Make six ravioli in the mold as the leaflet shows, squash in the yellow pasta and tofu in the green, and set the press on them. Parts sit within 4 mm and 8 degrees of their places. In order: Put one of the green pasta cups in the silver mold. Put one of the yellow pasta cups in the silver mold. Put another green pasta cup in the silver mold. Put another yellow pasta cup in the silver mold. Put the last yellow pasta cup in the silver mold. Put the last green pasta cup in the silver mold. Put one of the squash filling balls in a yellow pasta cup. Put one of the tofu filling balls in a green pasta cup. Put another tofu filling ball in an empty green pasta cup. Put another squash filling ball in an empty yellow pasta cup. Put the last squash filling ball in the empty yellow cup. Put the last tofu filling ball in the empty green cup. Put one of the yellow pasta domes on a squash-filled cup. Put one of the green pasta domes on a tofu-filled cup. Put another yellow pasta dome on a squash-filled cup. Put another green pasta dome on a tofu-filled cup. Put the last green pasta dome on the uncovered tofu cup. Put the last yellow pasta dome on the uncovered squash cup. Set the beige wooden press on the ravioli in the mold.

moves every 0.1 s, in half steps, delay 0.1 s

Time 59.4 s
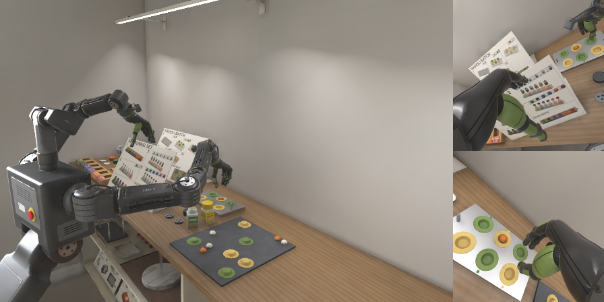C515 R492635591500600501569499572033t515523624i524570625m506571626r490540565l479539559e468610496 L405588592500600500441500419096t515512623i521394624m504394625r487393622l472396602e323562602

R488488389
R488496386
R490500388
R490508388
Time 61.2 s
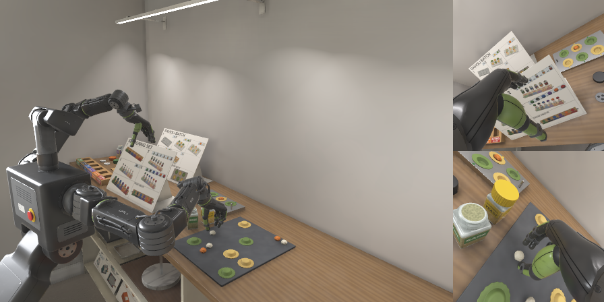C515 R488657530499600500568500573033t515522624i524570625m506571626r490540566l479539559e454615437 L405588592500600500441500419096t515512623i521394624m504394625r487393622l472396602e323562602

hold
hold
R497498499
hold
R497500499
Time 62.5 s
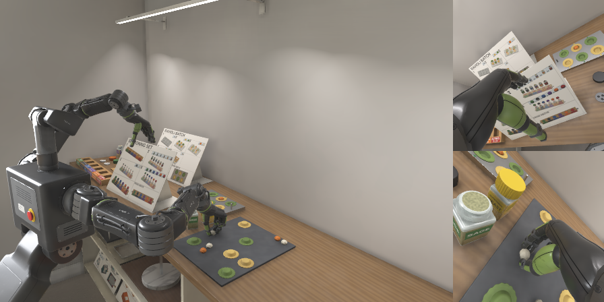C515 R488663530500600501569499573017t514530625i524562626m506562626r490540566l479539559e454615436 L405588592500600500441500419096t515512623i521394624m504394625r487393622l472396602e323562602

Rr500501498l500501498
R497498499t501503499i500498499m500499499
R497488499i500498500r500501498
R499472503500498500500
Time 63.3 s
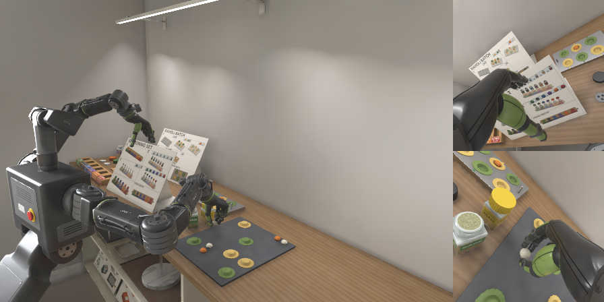C515 R491651535499600501566500575018t515530624i524563625m506563625r490541563l478540557e458615442 L405588592500600500441500419096t515512623i521394624m504394625r487393622l472396602e323562602

R550484589500494500500e544500591 Le500496500
R546492594499494498500e537502595
R534498597499494498500e533504595
R520498601502494499500e524502596
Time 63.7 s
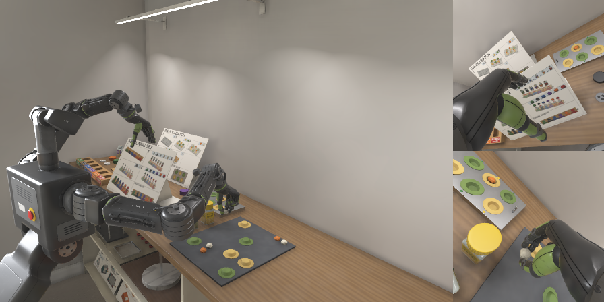C515 R501650555499600500562501578018t515530624i524563625m506563625r490541563l478540557e467616463 L406589592500600500441500419096t515512623i521394624m504394625r487393622l472396602e323562602

R502496603502494499500
R488496603501494497500
R471498599501494497500
R456498595502494499500
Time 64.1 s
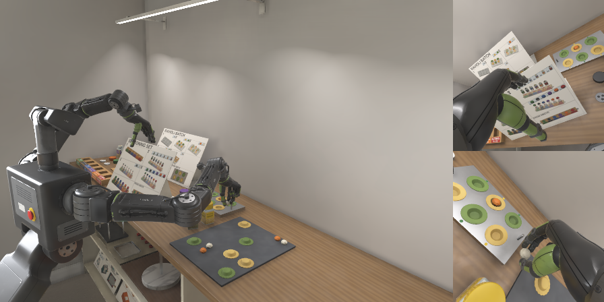C515 R498650580499600500558501582018t515530624i524563625m506563625r490541563l478540557e469616484 L405589592500600500441500419096t515512623i521394624m504394625r487393622l472396602e323561602

R442496587502494499500
R433498581501494497500e493496566
R429508574501494497500e490496561
R432520565502494499500
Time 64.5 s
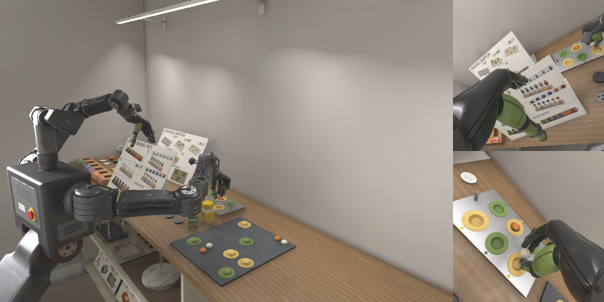C515 R486650596500600500554500584018t515530624i524563625m506563625r490541563l478540557e468615499 L405588592500600500441500419096t515512623i521394624m504394625r487393622l472396602e323561602

R453530542
R477534520500496500500
R492522505
hold
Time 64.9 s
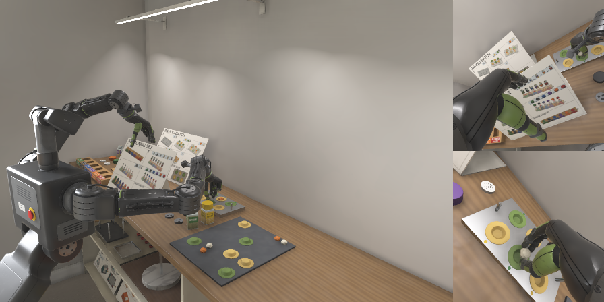C515 R480657602500600500552500586018t515530624i524563625m506563625r490541563l478540557e466618503 L406589592500600500441500419096t515512623i521394624m504394625r487393622l472396602e323561602

hold
hold
R496504498
R495512496
R496512498
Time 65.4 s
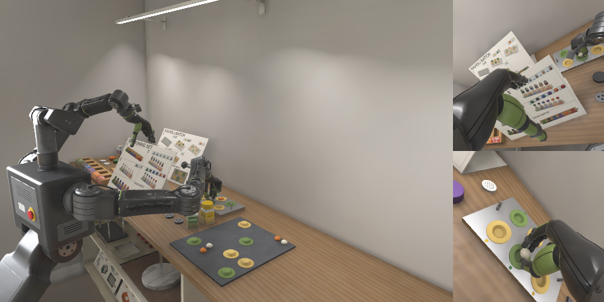C515 R480658601500600500552500586018t515530624i524563625m506563625r490541563l478540557e467619503 L405588592500600500441500419096t515512623i521394624m504394625r487393622l472396602e323561602

R497506499500500500500t501502500
R497502499t500501500i500499500m500499500
Rt500499500i500501500m500501500
R497498499t500497500i500503500m500503500
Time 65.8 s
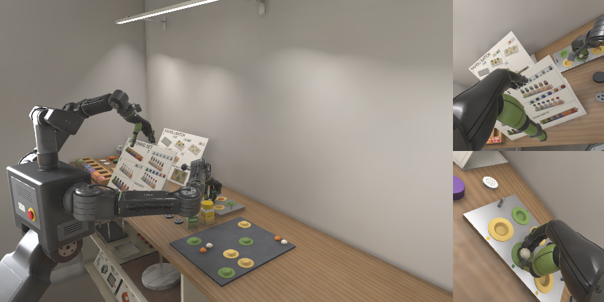C515 R480660601500600500552500586019t515530624i524563626m506563625r490541563l478540557e467619503 L405588592500600500441500419096t515512623i521394624m504394625r487393622l472396602e323561602

R497496499m500503500
R496480498500502500500
R497458495500504500500t500496500i500505500m500504500
R498432475500510500500t500496500m500504500r500500502l500500501
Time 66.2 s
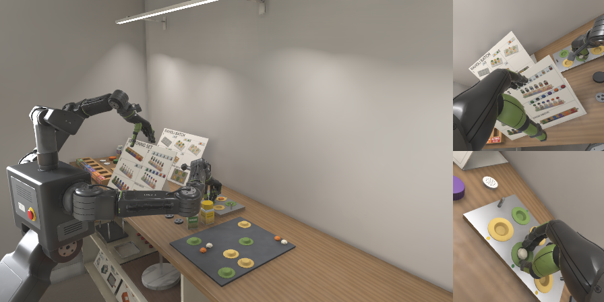C515 R480657601500600500553500585024t515527624i524566625m506566625r490541563l478540557e467618503 L406589592500600500441500419096t515512623i521394624m504394625r487393622l472396602e323561602

R499416451500516500500m500504500
R501418428500520500500l500500502e510464449
R503432412500520500500r500499501e509468437
R504446402500518500500r500499501e507478429
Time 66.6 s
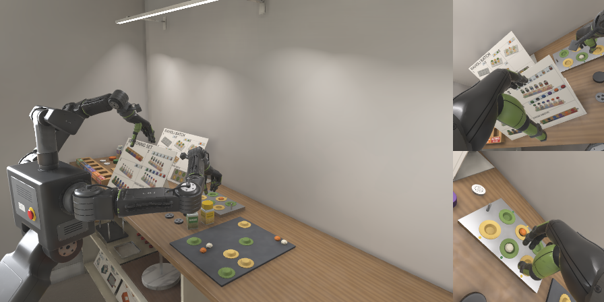C515 R481640587500600501564499577032t515523624i524570625m506571625r490541565l478540559e469611492 L405588592500600500441500419096t515512623i521394624m504394625r487393622l472396602e323561602

R503456398498518501500l501499501e503484420
R503470394498520501500e499494417
R503482391498520501500e495504411
R504494388498518501500e488504408
